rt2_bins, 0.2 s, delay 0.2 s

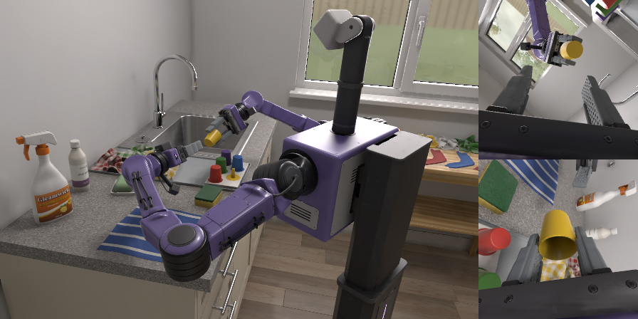R 489 77 1086, 2 90 -43, 26 41 87, 44. L 428 231 1100, 19 -98 0, 87 17 -46, 66. Base. Camera -428 911 1555, 63 -66 -41, -71 -70 4

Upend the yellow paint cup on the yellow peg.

0 124 124 130 144 138 123 141 133 107 129 128 128 128 76 128 128 128
